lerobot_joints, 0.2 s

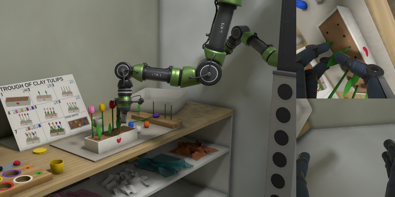R joints 4 -12 130 0 -75 0, 572 -253 372, 99 -7 -12, 12 0 99, 126, tips 0 -75 146, 12 74 147, -12 74 147. L joints 42 6 90 -13 -98 -71, 434 488 113, 42 -19 -89, -77 44 -46, 1, tips 0 -10 136, 12 -37 147, -12 -19 149. Torso joints 776. Base. Camera -872 1472 611, 73 -64 -23, -66 -75 0
{"right_j1.pos": 3.6, "right_j2.pos": -12.3, "right_j3.pos": 130.0, "right_j4.pos": -0.5, "right_j5.pos": -74.6, "right_j6.pos": 0.2, "right_grip.pos": 100, "right_thumb_x.pos": 0.0, "right_thumb_y.pos": -74.9, "right_thumb_z.pos": 145.6, "right_index_x.pos": 11.5, "right_index_y.pos": 73.7, "right_index_z.pos": 146.7, "right_middle_x.pos": -11.5, "right_middle_y.pos": 73.7, "right_middle_z.pos": 146.7, "left_j1.pos": 41.5, "left_j2.pos": 5.6, "left_j3.pos": 90.0, "left_j4.pos": -12.7, "left_j5.pos": -97.6, "left_j6.pos": -71.1, "left_grip.pos": 1, "left_thumb_x.pos": 0.0, "left_thumb_y.pos": -9.6, "left_thumb_z.pos": 135.8, "left_index_x.pos": 11.5, "left_index_y.pos": -36.7, "left_index_z.pos": 146.5, "left_middle_x.pos": -11.5, "left_middle_y.pos": -19.0, "left_middle_z.pos": 149.3, "t1.pos": 776.2, "forward.pos": 0.0, "left.pos": 0.0, "turn_left.pos": 0.0}

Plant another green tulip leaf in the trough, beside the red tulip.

{"right_j1.pos": 3.6, "right_j2.pos": -12.2, "right_j3.pos": 130.0, "right_j4.pos": -0.4, "right_j5.pos": -74.6, "right_j6.pos": 0.2, "right_grip.pos": 100, "right_thumb_x.pos": 0.0, "right_thumb_y.pos": -74.8, "right_thumb_z.pos": 145.6, "right_index_x.pos": 11.5, "right_index_y.pos": 73.6, "right_index_z.pos": 146.8, "right_middle_x.pos": -11.5, "right_middle_y.pos": 73.6, "right_middle_z.pos": 146.8, "left_j1.pos": 40.8, "left_j2.pos": 5.7, "left_j3.pos": 88.8, "left_j4.pos": -13.6, "left_j5.pos": -96.9, "left_j6.pos": -70.2, "left_grip.pos": 0, "left_thumb_x.pos": 0.0, "left_thumb_y.pos": -16.3, "left_thumb_z.pos": 131.1, "left_index_x.pos": 11.5, "left_index_y.pos": -36.3, "left_index_z.pos": 146.5, "left_middle_x.pos": -11.5, "left_middle_y.pos": -3.7, "left_middle_z.pos": 143.8, "t1.pos": 776.2, "forward.pos": 0.0, "left.pos": 0.0, "turn_left.pos": 0.0}
